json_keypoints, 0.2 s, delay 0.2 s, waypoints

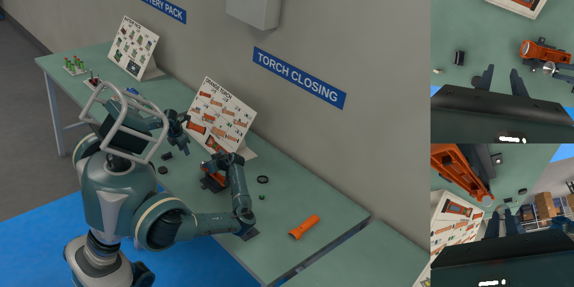R 510 142 122, -2 81 -59, -100 -2 0, 14. L 482 273 133, 36 0 -93, -1 -100 0, 36. Base. Camera -487 -1066 1339, 53 62 -58, 78 -62 5
{"right": {"points": [512.8, 45.1, 192.4, 527.2, 142.7, 122.1, 493.7, 142.0, 122.3]}, "left": {"points": [438.8, 273.7, 244.6, 481.7, 245.4, 132.6, 482.0, 301.2, 132.5]}, "base": [0.0, 0.0, 0.000]}

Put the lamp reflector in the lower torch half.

{"right": {"points": [543.9, 73.7, 188.4, 552.3, 170.6, 117.3, 532.0, 170.1, 117.2]}, "left": {"points": [439.0, 273.3, 244.2, 481.7, 245.1, 132.1, 482.8, 301.0, 132.4]}, "base": [-0.3, 0.3, -0.001]}
